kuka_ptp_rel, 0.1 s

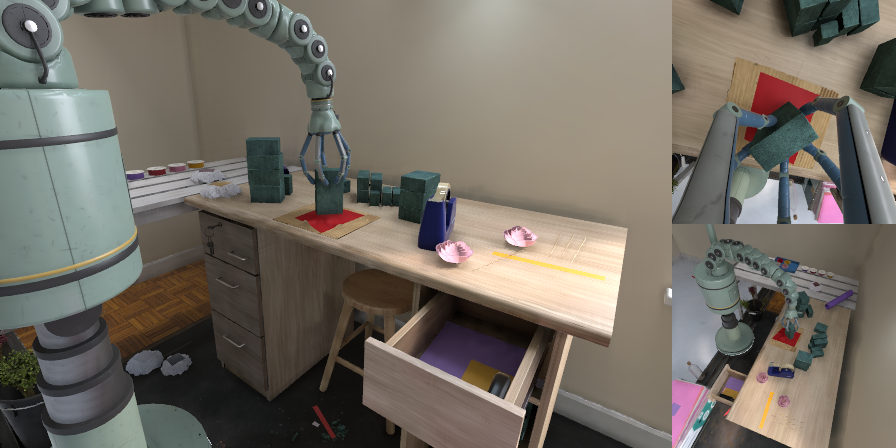R joints -6 28 10 6 -5 22 115, 662 -114 274, 8 -6 -100, -61 -79 0, 36, tips 0 -28 191, 44 -14 191, 14 19 190, -13 18 190, -43 -14 191. Torso joints 225. Camera -151 -786 523, 74 58 -34, 62 -78 0

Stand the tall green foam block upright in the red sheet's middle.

PTP_REL {A1 0.03, A2 0.03, A3 -0.02, A4 -0.05, A5 0.04, A6 0.03, A7 -0.01}
GRIP(21.5)
SET_middle({middle_x 1.1, middle_y 0.1, middle_z -0.7})
